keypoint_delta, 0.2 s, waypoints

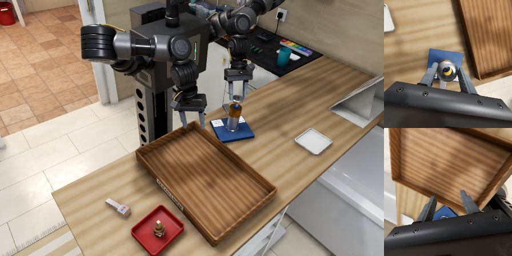R 39 671 761, 20 97 -13, -94 23 27, 58. L 230 679 964, 8 92 -38, -98 0 -21, 49. Base. Camera 1728, 3 67 74, 100 -5 0

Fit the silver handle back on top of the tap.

R448501456514496512509499471 L501500500509499502490500499 B501500500
